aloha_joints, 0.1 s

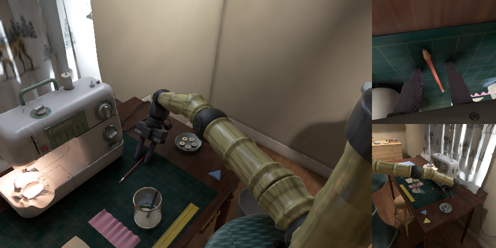R joints -15 91 18 27 12 85 52, 596 303 18, -49 36 -79, -59 -81 0, 32. Torso joints 684. Camera -165 296 812, 76 -14 -64, -12 -99 7
[-0.267, 1.590, 0.318, 0.463, 0.206, 1.488, 0.900, 0.29, 0.684]

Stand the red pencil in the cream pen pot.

[-0.267, 1.590, 0.318, 0.460, 0.206, 1.491, 0.901, 0.00, 0.684]
